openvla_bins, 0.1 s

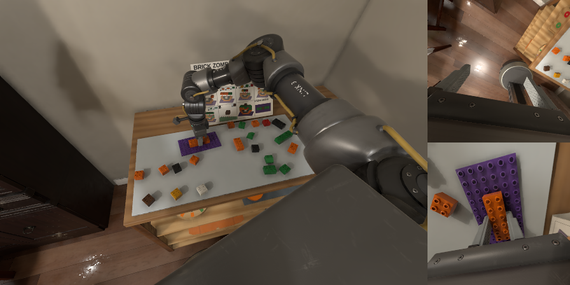R -68 -10 773, 0 64 77, -32 -73 60, 30. L -573 76 254, 0 64 77, 87 -38 32, 110. Base. Head -30 50. Camera 619, 0 -64 -77

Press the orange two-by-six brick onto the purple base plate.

128 128 128 127 128 128 1 128 128 128 128 128 128 255 128 128 128 128 128
